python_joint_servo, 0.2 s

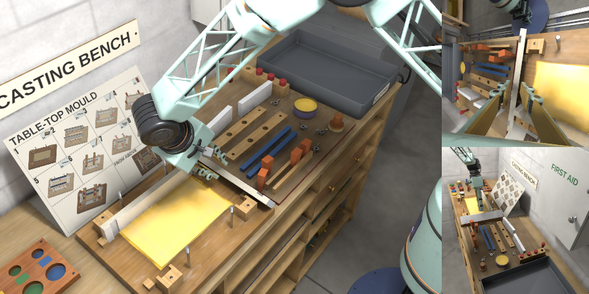R joints -42 43 96 -25 66 59, 634 365 120, -1 -53 -85, 2 85 -53, 31. Torso joints 131. Camera 85 977 996, 47 -54 -70, -76 -65 0
arm.servo_j([-0.732, 0.751, 1.681, -0.441, 1.155, 1.031])
arm.gripper.move(0.031)
torso.move(0.131)

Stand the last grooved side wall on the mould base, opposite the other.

arm.servo_j([-0.734, 0.757, 1.683, -0.444, 1.154, 1.035])
arm.gripper.move(0.030)
